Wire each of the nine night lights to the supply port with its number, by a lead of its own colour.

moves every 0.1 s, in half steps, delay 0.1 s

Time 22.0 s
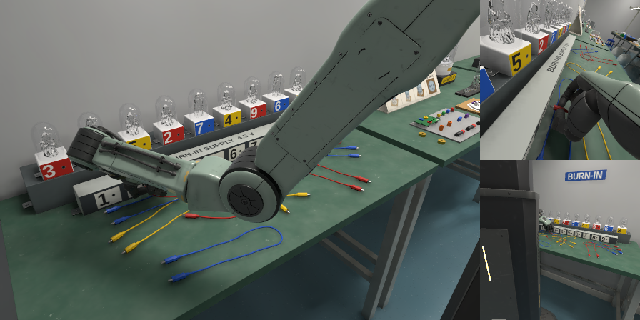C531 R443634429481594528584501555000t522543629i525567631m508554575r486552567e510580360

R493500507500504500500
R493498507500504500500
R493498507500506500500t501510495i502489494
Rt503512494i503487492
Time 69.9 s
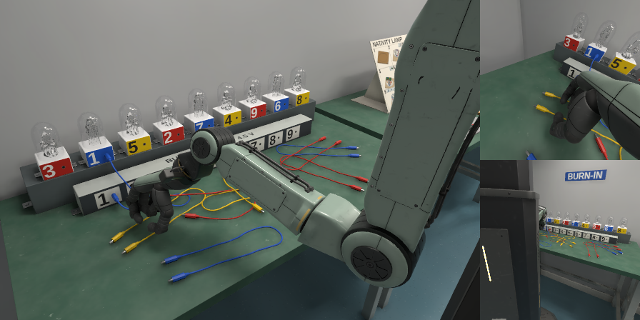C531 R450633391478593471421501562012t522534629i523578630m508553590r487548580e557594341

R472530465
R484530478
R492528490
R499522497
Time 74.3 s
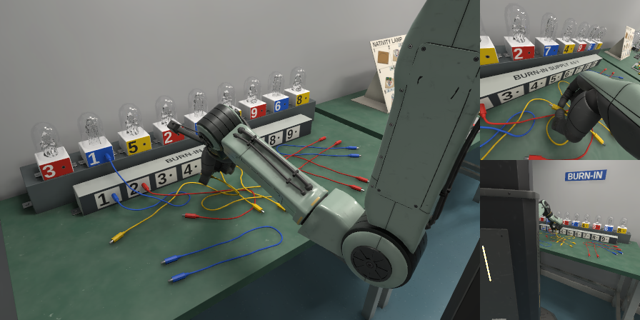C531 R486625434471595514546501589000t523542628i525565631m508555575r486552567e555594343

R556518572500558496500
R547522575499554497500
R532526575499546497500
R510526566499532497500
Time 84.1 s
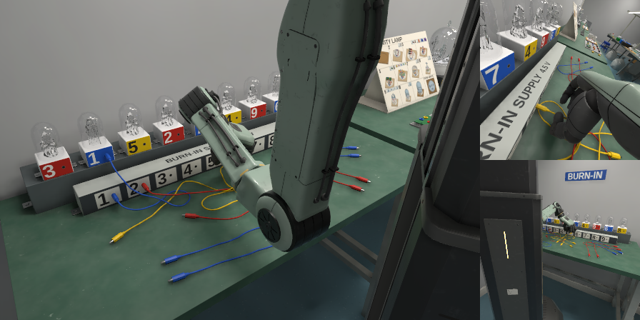C531 R496628459487597520585500553012t522534628i523579630m508552589r487549579e525594358

R550468530502512501500
R570472543502520501500
R583480549504530500500
R588490552504538500500
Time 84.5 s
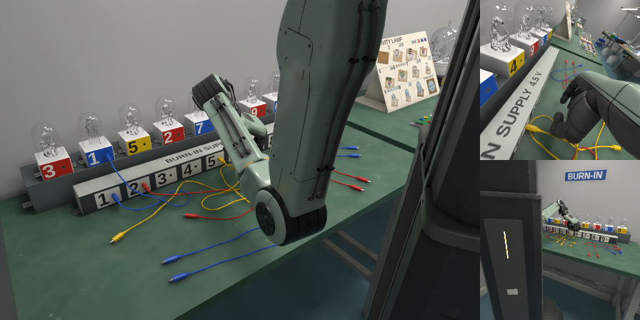C531 R506622465488597522589501546012t522534628i523579630m508552589r487549579e524593362

R589496555504540500500
R590500556506542499500t500499500
R591500554506544499500
R591500554506542499500i500501500
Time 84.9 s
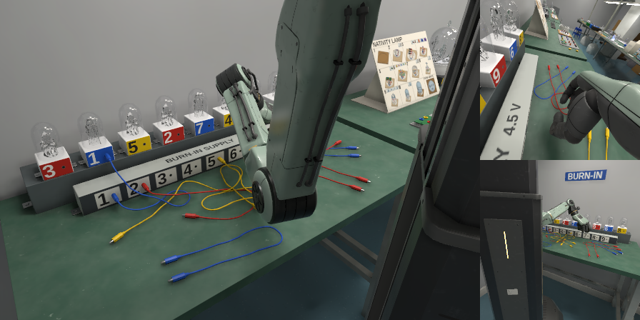C531 R526621478494596528598501518012t522534628i523579630m508552589r487549579e523592373

R590500556507542497500
R590500556507544497500
R589504555507542497500
R587510556504538498500
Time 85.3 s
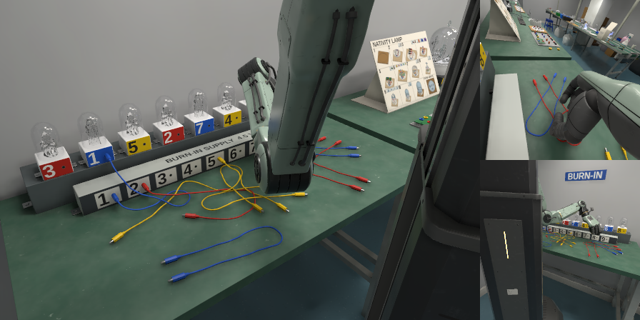C531 R550621492506594533598501481013t522534628i523580630m508552589r487549579e525585393

R581524552504530498500
R572536544504522498500
R550538530501512498500
R527530517501504498500
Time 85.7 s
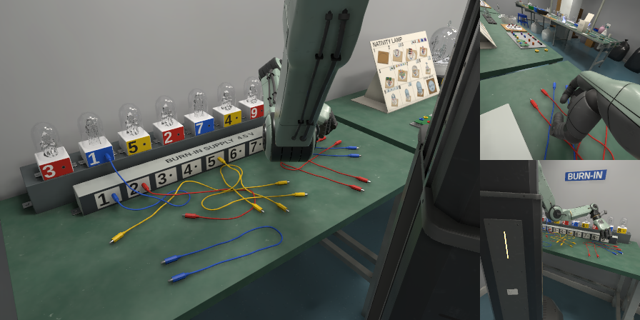C531 R566626501513594533593500462014t522534628i523580630m508552589r487549579e528580404

R510518506
R502506501
hold
hold
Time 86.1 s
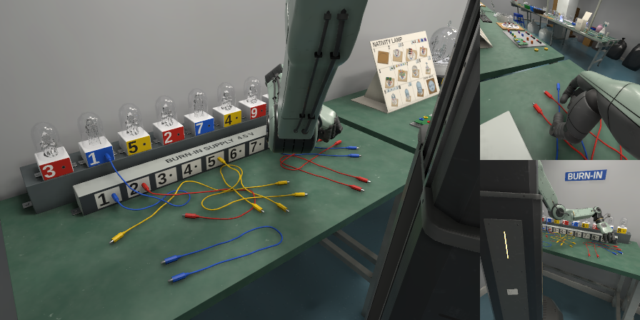C531 R569630504514593533592500461014t522534628i523580630m508552589r487549579e530578407

R505508515
R511516531500502500500
R515522543
R517528547
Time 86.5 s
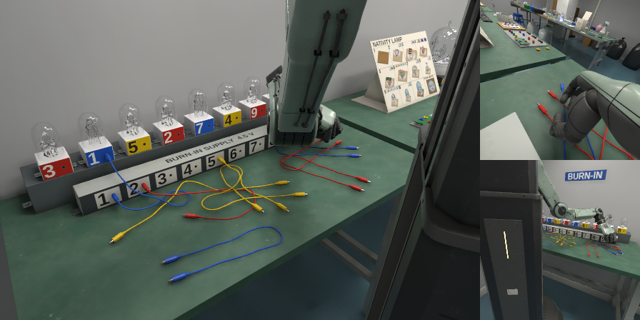C531 R572634510515593533592500460014t522534628i523580630m508552589r487549579e531573414

R516530539502500501500
R510530525
R505526510
R501520503
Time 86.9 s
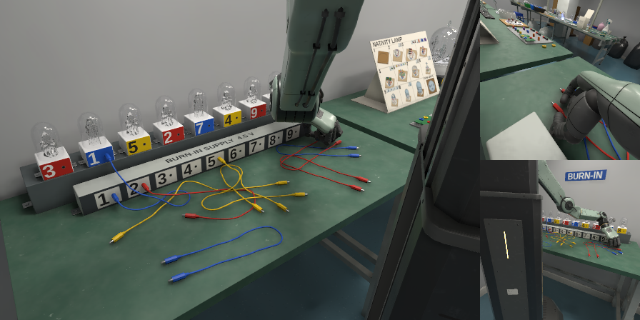C531 R574640516514593533591500460014t522534628i523580630m508552589r487549579e532567422

R498512499
hold
Rt500499501
Rt500501501i500499501
Rt499504501i500496501
hold
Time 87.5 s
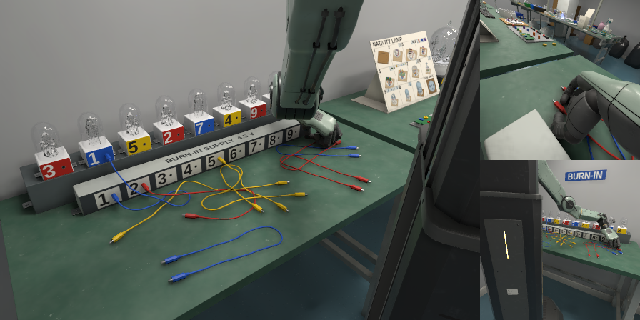C531 R574641516514593533591501460013t523534628i523579630m508552589r487549579e532566423

Ri500496500
Rt500502500
hold
Rt500504498i501493497m500500499r500500499
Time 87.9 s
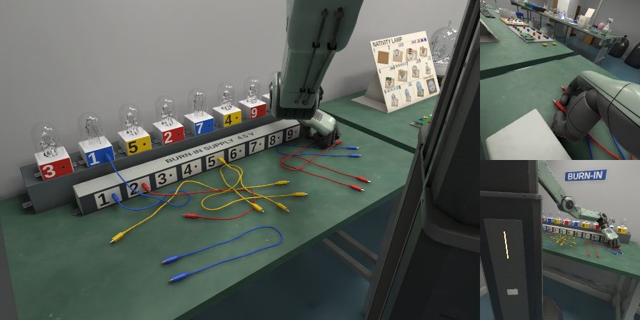C531 R574641516514593534592501460007t523538629i524575631m508552589r487549579e532566423

Rt501512494i503486493m500500496r500500496
Rt502517492i504482491
Rt501513494i502489494m500500496r500500496
Rt501510496i498491496m500500496r500500497
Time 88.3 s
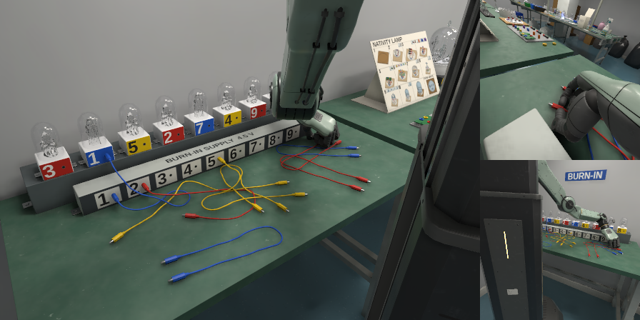C531 R574642516514593533591501460000t523543626i528568628m508552586r487549576e532566423

Rt502509496i497493497m500500496r500500497
Rt502506498i501493498m500500496r500501497
Rt502508497i502491496m500500496r500501497
Rt502510495i502489494m500500496r500501497
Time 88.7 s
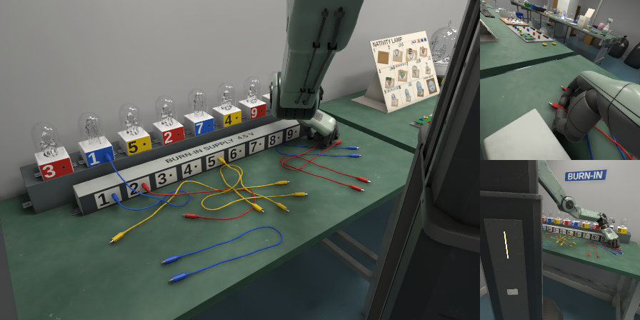C531 R574642516514593533591500460000t523543627i525568629m508552581r487549572e532566423

R500500500t502513493i502487492r500501497
R500486500t503515492i502485491m500501498
R498468499t502513493i500487492m500501498r500501498
R491454492500498500500t502512495i500488494m500501498r500501498
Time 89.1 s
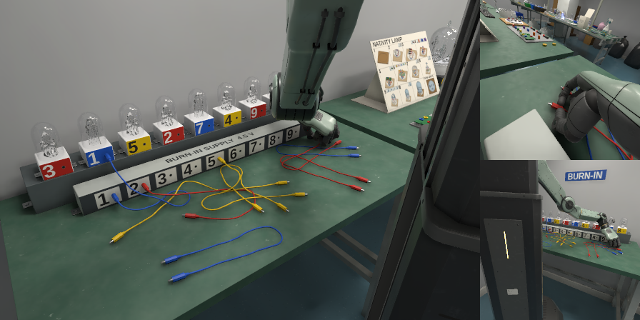C531 R574640516514593533592500460000t523543627i527567629m508553577r486551568e532566422

R480452483500496500500t501508497i501491496m500501498r500501498
R464466467500490500500t502510496i502490495m500501499r500501499
R450480456498486499500t502512494i502488493
R438486448498482499500t503515493i503485491m500500501r500500501
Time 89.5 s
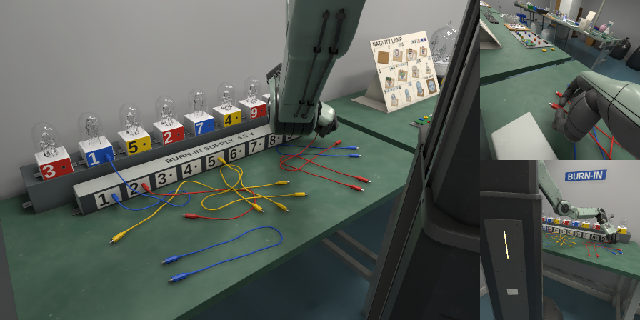C531 R569631512513593534593501464000t523543627i525567630m508554575r486552566e530573414

R430484443499480502500t503517491i504483489
R424486437499480502500t503518491
R422486436498478499500i504482489
R423486434498478499500
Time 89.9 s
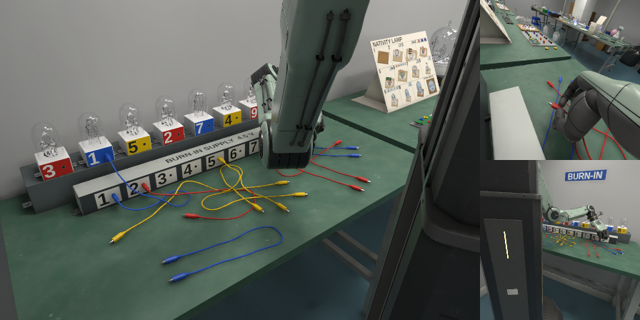C531 R554628499508594535597501477000t523544628i525567630m508554575r486552567e525584397

R423486434497478501500
R422488436497478501500
R422490436499478502500
R422494436499478502500
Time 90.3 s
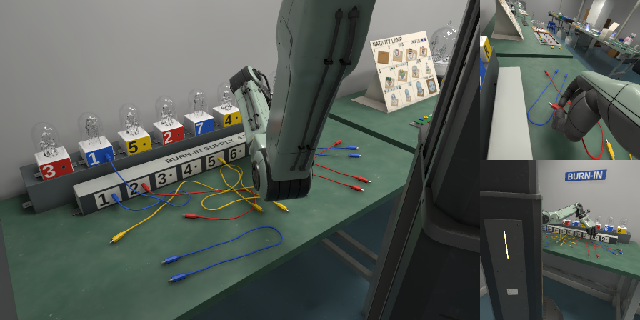C531 R537624485503594534600500494000t523544628i525567630m508554575r486552567e523590381

R424496437497478501500
R422498436497478501500
R421500435497478501500
R422502436497478501500
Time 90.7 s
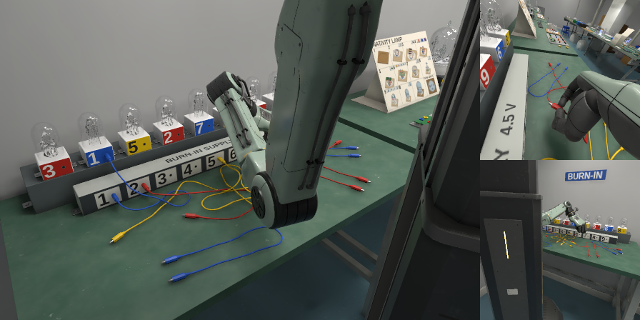C531 R518623469496594533599499512000t523543628i525567630m508554575r486552567e523593364

R422506436497478501500
R422508436497476501500
R422510436496476502500
R422512436496478502500
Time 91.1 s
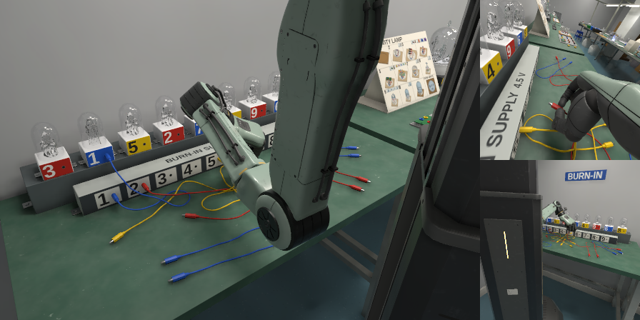C531 R500624454492595531596499529000t523543628i525567630m508554575r486552567e526594356

R421514437499478502500
R421514437499478502500
R422512436497478501500
R424514441497478501500
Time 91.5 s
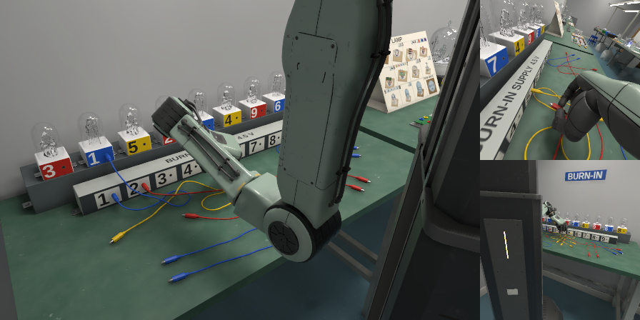C531 R483627440487595529590499544000t523543628i525567630m508554575r486552567e529594352

R422520455497478501500
R427524477496484502500
R439526506496490502500
R453524525
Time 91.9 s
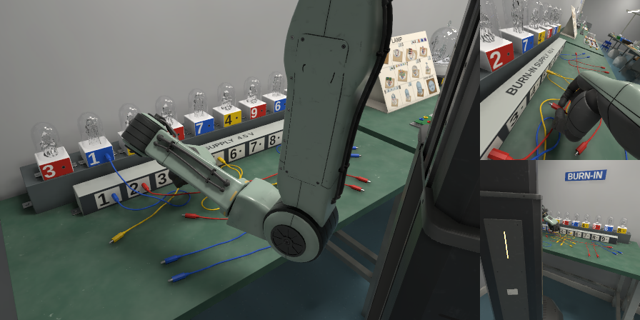C531 R469630432484595526584499555000t523543628i525567630m508554575r486552567e527594354

R469518530
R482512524500498500500
R491504511
R497500501t503517491i504483489
